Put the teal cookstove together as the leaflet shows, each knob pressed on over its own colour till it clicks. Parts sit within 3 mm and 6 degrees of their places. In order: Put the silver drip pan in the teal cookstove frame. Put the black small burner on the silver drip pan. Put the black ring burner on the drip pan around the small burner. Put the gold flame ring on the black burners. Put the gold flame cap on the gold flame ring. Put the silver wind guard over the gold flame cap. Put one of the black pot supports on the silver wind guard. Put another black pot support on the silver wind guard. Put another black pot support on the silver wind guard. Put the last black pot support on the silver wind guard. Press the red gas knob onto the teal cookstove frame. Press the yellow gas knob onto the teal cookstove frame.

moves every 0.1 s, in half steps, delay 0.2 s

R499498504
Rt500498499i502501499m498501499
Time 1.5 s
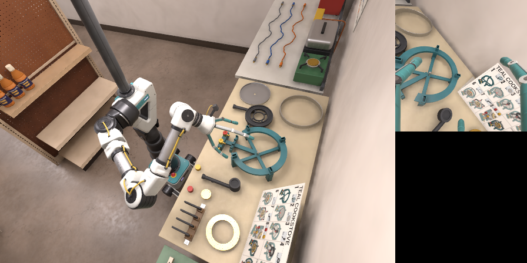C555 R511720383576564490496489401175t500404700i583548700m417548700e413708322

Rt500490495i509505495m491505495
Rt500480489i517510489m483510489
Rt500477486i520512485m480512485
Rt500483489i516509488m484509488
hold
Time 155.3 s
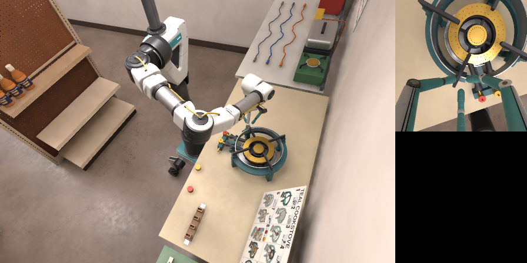C555 R531759432500600500402500478023t500482700i516509700m484509699e473666368

B447510499
B442511499
B443510499
B449509500
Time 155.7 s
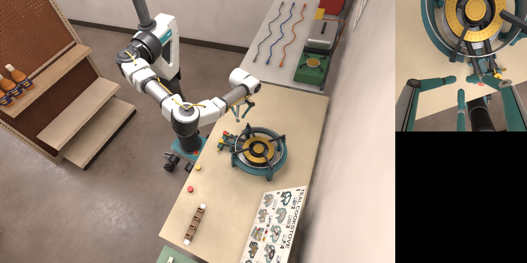C555 R515759447500600500402500478023t500482700i516509700m484509699e458666383

B459507500
B473505500
hold
hold
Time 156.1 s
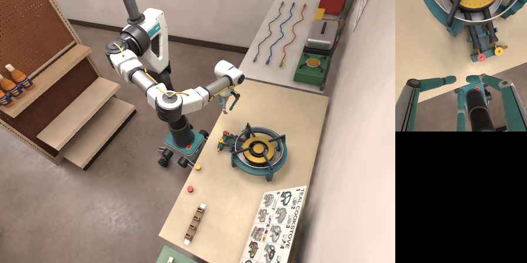C555 R502758460500600499402500478023t500482700i516509700m484509699e445666395

hold
hold
hold
hold
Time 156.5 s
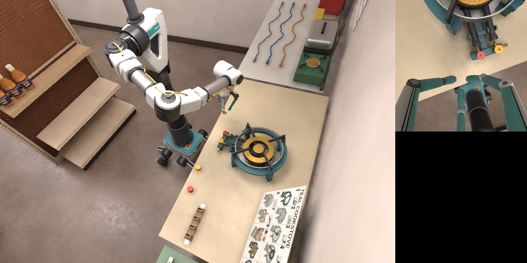C555 R502759459500600500402500479023t500482700i516509700m484509699e444666395

hold
hold
hold
R498498502
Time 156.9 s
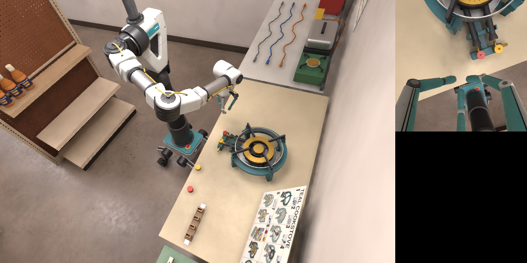C555 R502759459500600500402500479023t500482700i516509700m484509699e445666395

R492500494500500498500t500494500i505503500m495503501
R485502481497500495500t500488500i510506500m490506501
R469508456495500489500t500488500i510506500m489506501
R454512433492500483500m493504500
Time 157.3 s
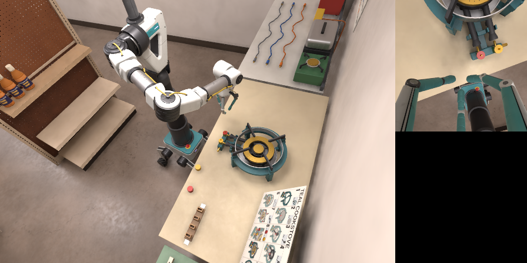C555 R502759458501600499402501478035t500476700i521512700m480512700e444666394

R438518409491500477500
R432520399490500474500
R430522391488500474500
R434524388489500478500e366494442
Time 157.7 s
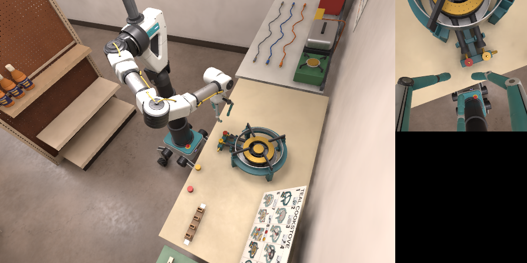C555 R494762444512599495403511478050t500469700i527516700m473516700e429665384

R445526385490502482500e372492453
R453526383490502484500e377490462
R451528384491500488500
R443528386492500492500
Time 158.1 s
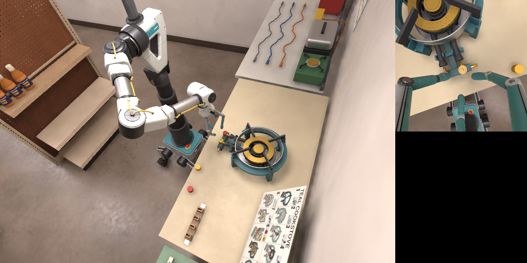C555 R485766425524596489405521478050t500469700i527516700m473516700e408664376

R431530395
R420532401495502497500
R417532404496502499500e382490496
R417532404
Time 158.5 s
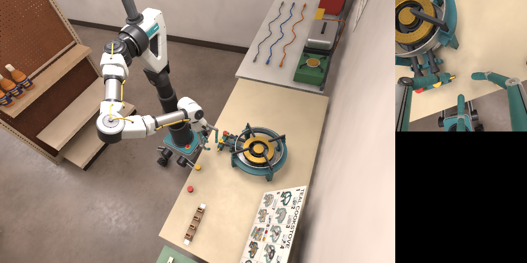C555 R474771406528595486406524477050t500469700i527516700m473516700e387663373

R424532398494500501500
R429534395
R432534392494502501500
R434534390
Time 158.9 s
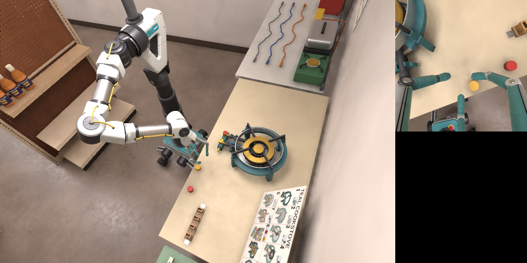C555 R461777389527595483406523477050t500469700i527516700m473516700e370662374

R434532390496502501500
R434534392496500501500
R441542405496500499500
R454548422496500499500e482502504
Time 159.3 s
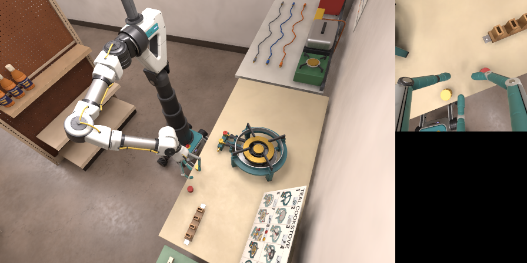C555 R450783371527595481405522477050t500469700i527516700m473516700e359662376

R469548454
R487540478
hold
R498512502
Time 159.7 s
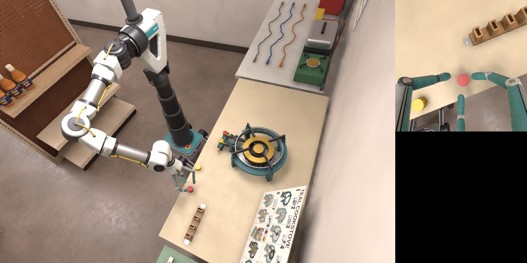C555 R444791360527594480405522477050t500469700i527516700m473516700e358663376

hold
hold
hold
hold
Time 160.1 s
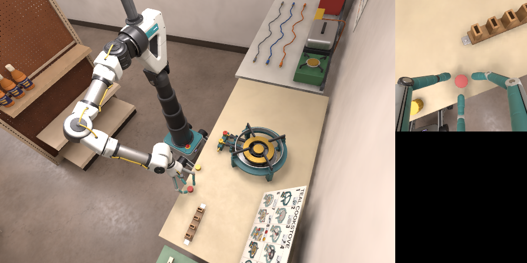C555 R443793360527594480405522477050t500469700i527516700m473516700e359663376

R501506504498500500500
R503516503498498502500
R505532503498496502500
R504544501
R502544502498498500500
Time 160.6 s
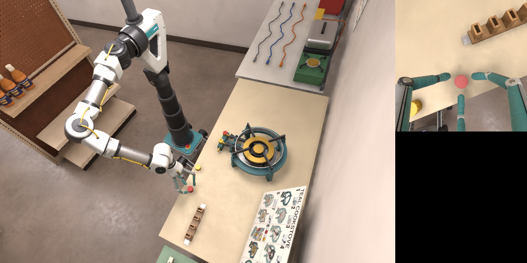C555 R444796360526594479405521476050t500469700i527516700m473516700e361664376

R500536502t500504500i497498500m503498500
R500520502t500506500i495497500m505497500
Rt500506500m505497500
Rt500506500i495497500m503498501
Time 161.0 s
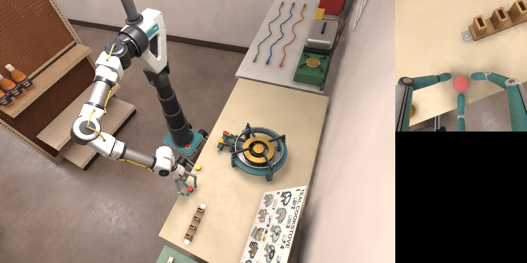C555 R444802360526594479405521475042t500472700i524514700m477513699e365667375

R500502502500502500500t500506500i495497500m503498501
Rt500506500i495497500m503499501
Rt500506500i495497500m499501501
Rt500512496i486492495m512493496
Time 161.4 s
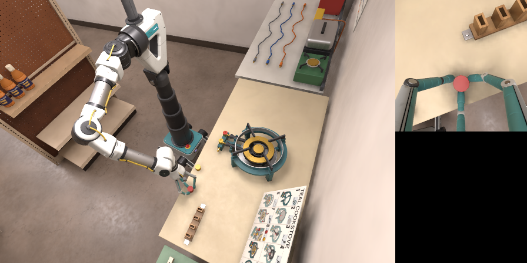C555 R444802360526594479405521476030t500479700i519511700m482510699e365667375

R498500502500502500500t500522491i471483487m526484489
Rt500531486i460476479m538477481
R498498502i462477480
R498498502500502498500
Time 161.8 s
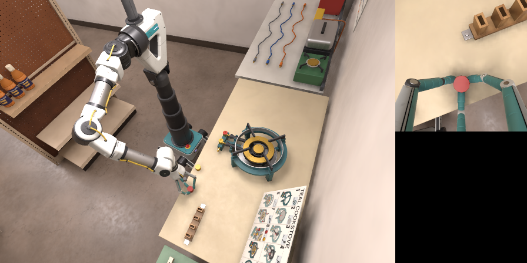C555 R444803360526594479405521476025t500482699i517511699m484510698e366668375

R498496502i462476480m536478482
R498486502t500529489
R499472504
R504444509t500521492i471480486m528483487
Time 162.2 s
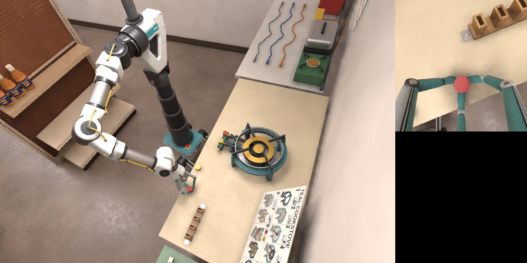C555 R444802360526594479405521477025t500482698i517512699m484510698e365667375

R511422520t500519494i474481488m526485489
R529418547500500502500
R547430573503500503500e515480495
R563448596503500505500
